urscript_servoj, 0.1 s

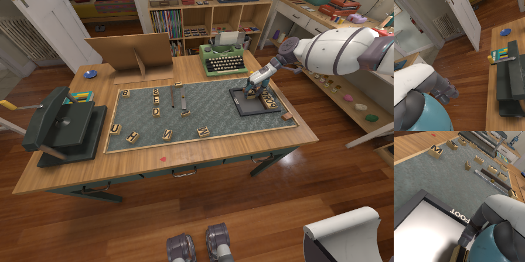R joints 122 63 -114 75 137 -64 -92, 726 -461 40, 0 0 -100, 7 100 0, 27, tips 22 25 153, 22 90 155, 9 55 79. L joints 146 115 -75 137 82 -99 44, 370 563 395, 0 0 -100, -88 -48 0, 119, tips 22 14 152, 30 -130 154, 6 -130 154. Torso joints 388. Base. Camera 219 -16 565, 53 -12 -84, -23 -97 0
servoj([2.1308, 1.0993, -1.9848, 1.3164, 2.3943, -1.1171, -1.6045]) # right
rq_move(197) # right
set_thumb([0.022, 0.025, 0.153]) # right
set_index([0.022, 0.090, 0.155]) # right
set_middle([0.009, 0.055, 0.079]) # right
servoj([2.5453, 2.0145, -1.3055, 2.3900, 1.4330, -1.7234, 0.7680]) # left
rq_move(0) # left
set_thumb([0.022, 0.014, 0.152]) # left
set_index([0.030, -0.130, 0.154]) # left
set_middle([0.006, -0.130, 0.154]) # left
set_torso([0.388])
set_base([0.000, 0.000, 0.0000])

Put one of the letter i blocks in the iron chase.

servoj([2.1312, 1.0999, -1.9850, 1.3175, 2.3935, -1.1163, -1.6040]) # right
rq_move(227) # right
set_thumb([0.022, 0.028, 0.153]) # right
set_index([0.022, 0.087, 0.154]) # right
set_base([0.000, 0.000, 0.0001])
